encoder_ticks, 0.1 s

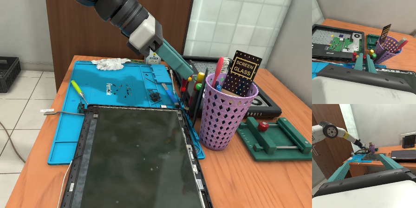R joints 18 40 0 123 87 77 14, 562 -24 256, 30 95 -7, 95 -30 1, 110. L joints 20 68 -38 56 88 13 -62, 802 687 122, 62 49 -61, 63 -78 1, 11. Camera 1041 243 343, -48 69 -54, 77 62 12
2254,2507,2054,3450,3033,2929,2202,110,2277,2827,1611,2687,3047,2192,1346,11

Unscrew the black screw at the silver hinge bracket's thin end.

2254,2507,2054,3450,3034,2928,2202,110,2351,2805,1702,2671,3086,2273,1142,0
